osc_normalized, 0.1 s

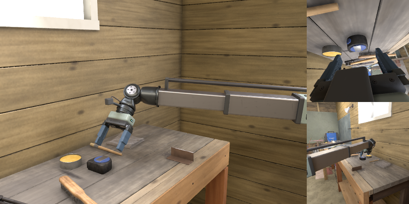R 569 880 79, -31 59 -75, -88 -47 0, 94. Camera -358 1196 450, 86 -46 -22, -47 -88 0

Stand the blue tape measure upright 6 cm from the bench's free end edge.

[0.000, 0.000, 0.000, 0.000, 0.000, 0.000, -1.00]
